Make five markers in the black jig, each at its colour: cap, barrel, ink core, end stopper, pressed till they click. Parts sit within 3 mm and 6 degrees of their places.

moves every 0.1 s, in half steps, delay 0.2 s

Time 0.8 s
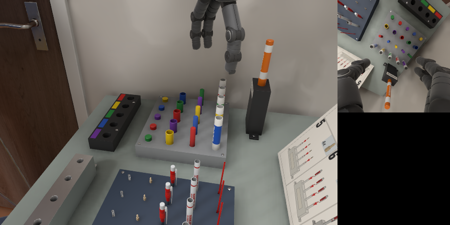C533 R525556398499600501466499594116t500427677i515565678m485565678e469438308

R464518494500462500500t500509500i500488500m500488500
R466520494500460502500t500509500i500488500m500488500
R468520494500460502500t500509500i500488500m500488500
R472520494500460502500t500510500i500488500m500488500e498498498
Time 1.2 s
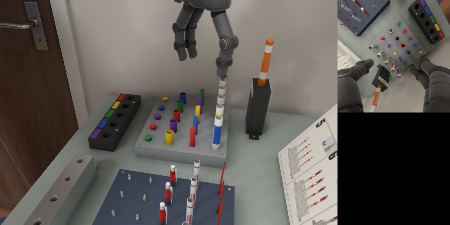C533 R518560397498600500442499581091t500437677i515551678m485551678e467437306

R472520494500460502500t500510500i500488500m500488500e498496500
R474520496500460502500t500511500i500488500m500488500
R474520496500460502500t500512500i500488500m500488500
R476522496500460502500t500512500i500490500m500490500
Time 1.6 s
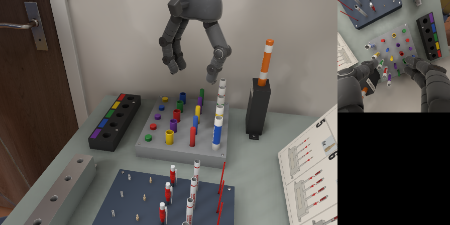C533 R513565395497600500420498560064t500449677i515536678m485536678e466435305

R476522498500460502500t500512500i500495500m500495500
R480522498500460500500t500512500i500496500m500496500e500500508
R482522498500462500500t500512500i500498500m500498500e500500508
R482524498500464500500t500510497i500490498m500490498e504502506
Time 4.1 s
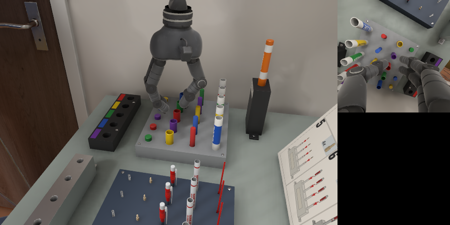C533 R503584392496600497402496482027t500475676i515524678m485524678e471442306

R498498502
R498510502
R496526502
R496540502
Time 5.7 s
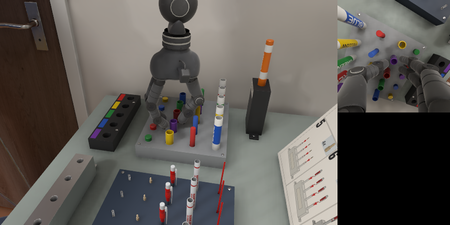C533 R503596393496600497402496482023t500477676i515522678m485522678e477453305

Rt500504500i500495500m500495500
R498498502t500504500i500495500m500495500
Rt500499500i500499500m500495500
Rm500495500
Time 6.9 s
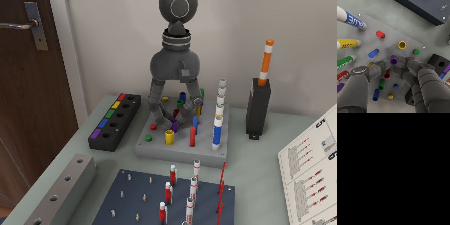C533 R503596393496600497402496482006t500482676i515516678m485507676e477453305

R498462502i500492497
R492452502
R482456500
R454468497
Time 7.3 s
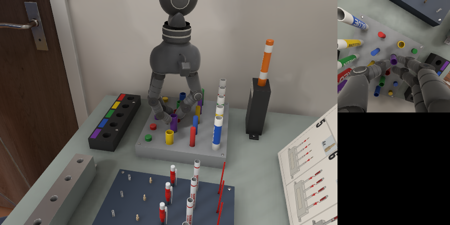C533 R503591393496600497402496483005t500483676i515516678m485505675e476451304

R426480497e486484484
R402492495e486486484
R390498495e490492484
R388502495e494498486
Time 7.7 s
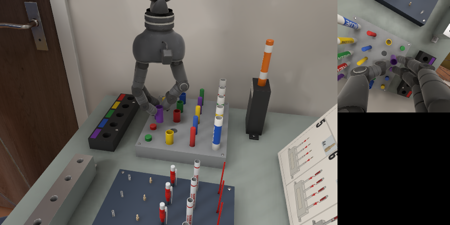C533 R492585392496600497402496482005t500483676i515516678m485505675e473446301

R390504495e498500492
R406512495e502504496
R428518497
R458524499
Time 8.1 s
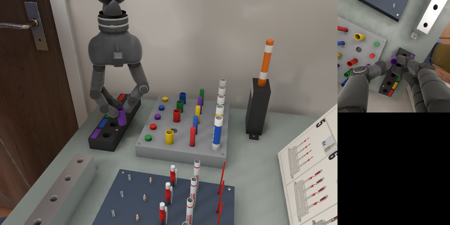C533 R469586390497600497402496482005t500483676i515516678m485505675e471444299

R484526500
R496518500
R498506502
hold
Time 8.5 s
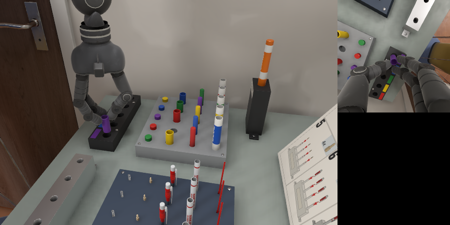C533 R462591389496600497402496483005t500483676i515516678m485505675e473447300

hold
R498498502
hold
hold
R496502502
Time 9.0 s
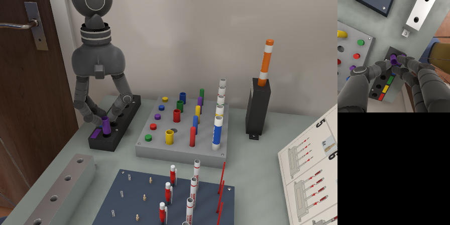C533 R462592390496600497402495483005t500483676i515516678m485505675e473447300

R496506502498500502500
R496512500
R498518502
R498522502
R498524502
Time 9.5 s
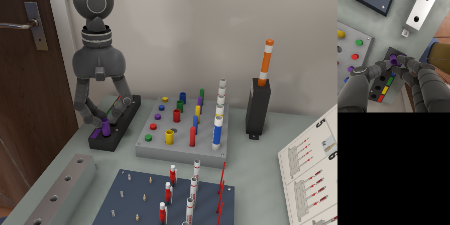C533 R461593390495600496402494483005t500483676i515516678m485505675e474449301

R498520500e508514502
R498514500
R498506502
hold
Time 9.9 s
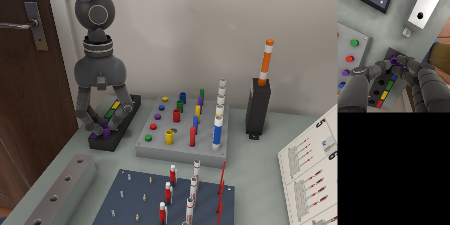C533 R461599389495600496402494483005t500483676i515516678m485505675e476452303

hold
R498496502t500503499i500493498
Rt500501500i500498499
R498494502t500499500i500501500m500501500
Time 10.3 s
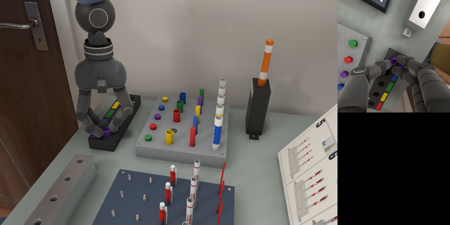C533 R461600389495600496402494483005t500483676i515516678m485505675e477453303

Rt500498500i500502500m500503500
Rt500497500i500503500m500504500
Rt500496500i500504500m500505501
Rt500493500i500506500m500513502
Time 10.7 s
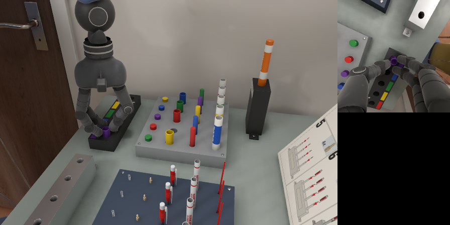C533 R461599389495600496402494483010t500481676i515518679m485507675e476452303

Rt500496501m500513502
Rm500511501
Rm500506501
R498494502
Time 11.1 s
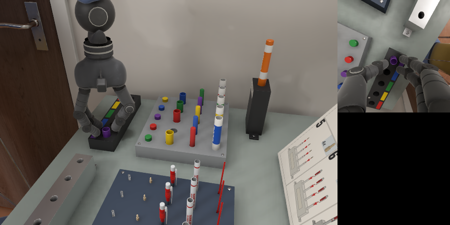C533 R461599389495600496402494483024t500475677i515524679m485519677e476452303

R498478502
R500464504
R510460510
R526464522
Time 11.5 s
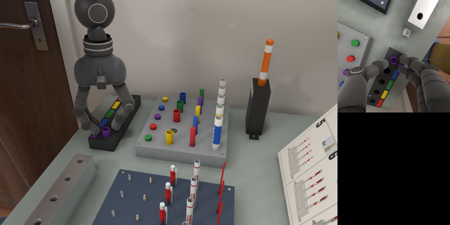C533 R462596390495600497402494483027t500475677i515524679m485523678e476451303

R549470541e498486522
R569476555e504490538
R581480563e509498548
R585484565500500498500e511506552
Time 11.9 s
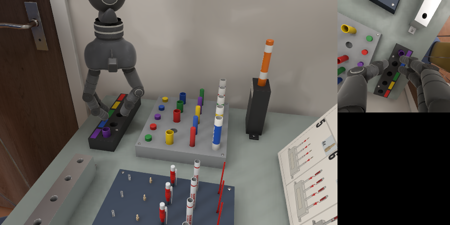C533 R469590395495600497402494483027t500475677i515524679m485523678e474447304

R587488567e513508556
R587492567e513512560
R587494569e513514564
R585498569e513518566
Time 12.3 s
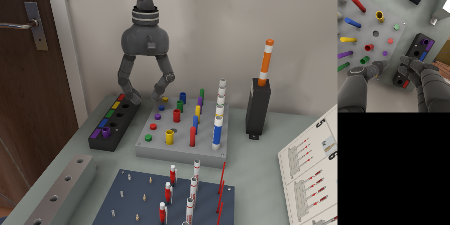C533 R488587409495600496402494482027t500475677i515524679m485523678e476447316

R577502561e513522564
R565510551e513524556
R546520535e513526540
R524528522e514528524
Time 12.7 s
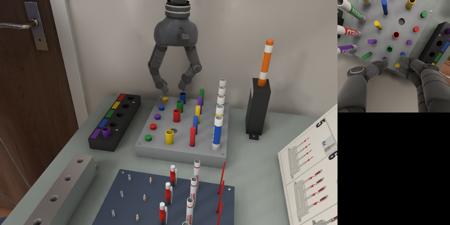C533 R505587422494600496402494483027t500475677i515524679m485523678e478450330

R508534510e514530512
R500532504e512526504
R498520502502500498500e508516500
hold
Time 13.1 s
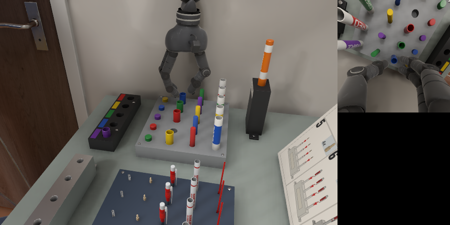C533 R510594426495600496402494482027t500475677i515524679m485523678e481455337

R498498500
hold
hold
hold
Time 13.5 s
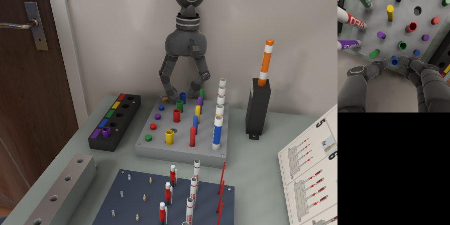C533 R510596426496600497402495482027t500475677i515524679m485523678e481457337

Rt500506500i500494500m500495500
hold
R496500502t500506500i500494500m500495500
Rt500506500i500494500m500495500
Rt500506500i500494500m500495500
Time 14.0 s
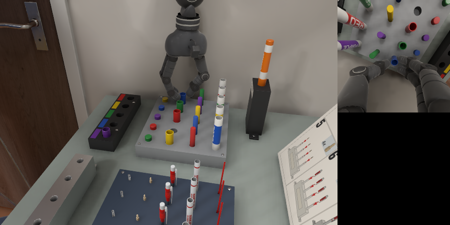C533 R510596426496600497402495482017t500480677i515520679m485519678e481457336

Rt500501499i500498499m500495500
Rm500495500
Rm500495500
Rm500495500
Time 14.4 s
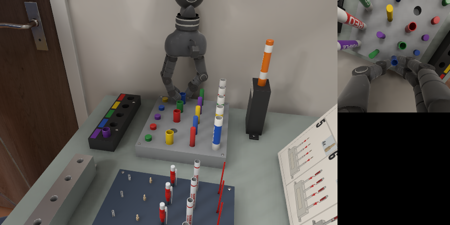C533 R510596426496600497402495482011t500482677i515518679m485514678e481457336

Rm500498500
Rt500503499i500496499m500499499
Rt500506498i500494498m500497498
Rt500508497i500493498m500496498
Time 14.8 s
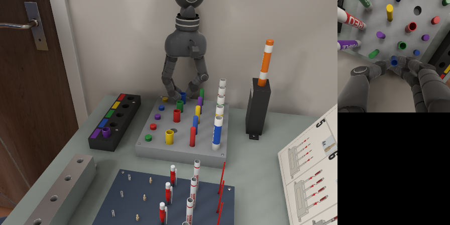C533 R510596426496600497402495482009t500482677i515518678m485509678e481457336

hold
R498486500i500492497
R498468500
R496456500i500491497
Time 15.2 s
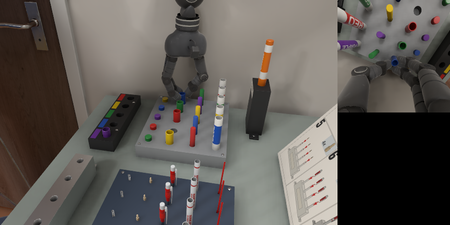C533 R510596426496600497402495482005t500484676i515518679m485506676e481457336

R490454498
R472462490
R446474475
R423488459e491482452
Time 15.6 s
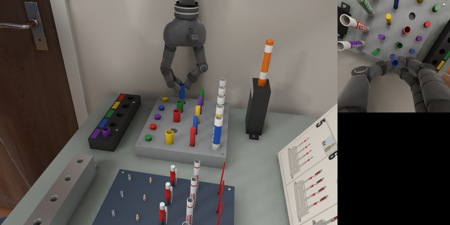C533 R509587425496600497402496482005t500484676i515517678m485506676e479452334

R409494451e489482446
R403496449e491488444
R401500449e493494446
R401502449e493496450
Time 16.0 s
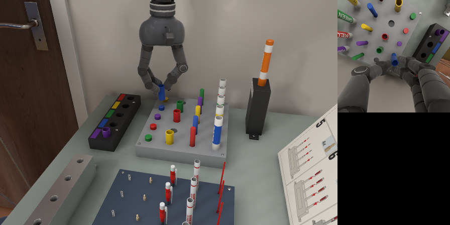C533 R493585416497600498402496482005t500484676i515517678m485506676e477447325

R401506449e493498454
R411510455
R426514463
R452520477
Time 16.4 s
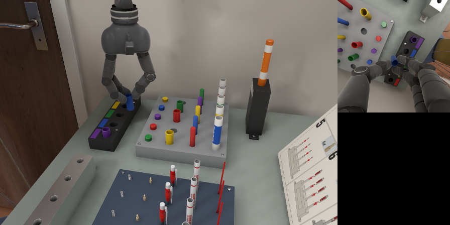C533 R472586405497600498402496482005t500484676i515517678m485506676e474445314

R478524490
R492522498
R496512502
R498502502
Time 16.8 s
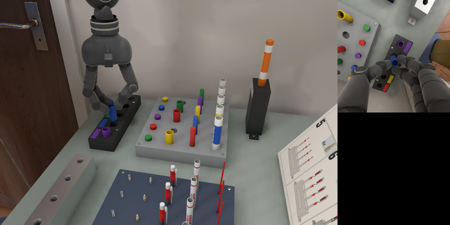C533 R464591401496600497402496483005t500484676i515517678m485506676e475448310

hold
hold
hold
R500502500498500502500
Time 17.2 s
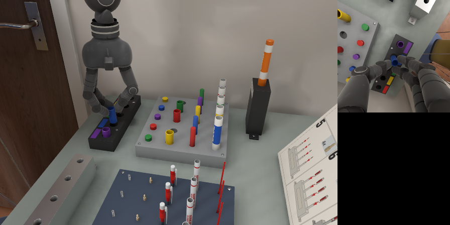C533 R464592400496600497402495483005t500484676i515517678m485506676e476449310

R500506500496500504500
R500512500
R498516500e506510504
R498520500
R498522502
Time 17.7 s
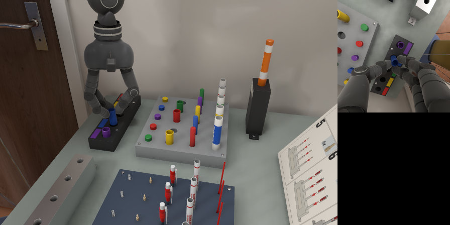C533 R464594400494600496402493483005t500484676i515517678m485506676e477450312

R498518502
R498514502
hold
hold
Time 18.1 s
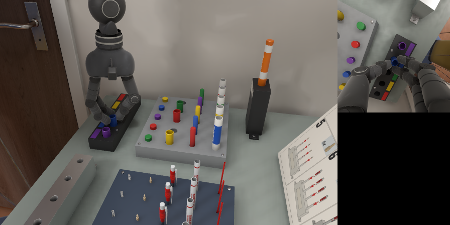C533 R465598400494600496402493483005t500484676i515517678m485506676e478453313

hold
hold
R498496502t500504499i500493498
Rt500501500i500498499
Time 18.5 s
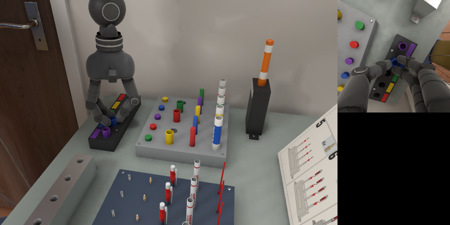C533 R464599400494600496402493483005t500484676i515517678m485506676e479454313

R498494502t500499500i500501500m500501500
Rt500498500i500502500m500503500
Rt500497499i500503499m500504500
Rt500496499i500504499m500505500
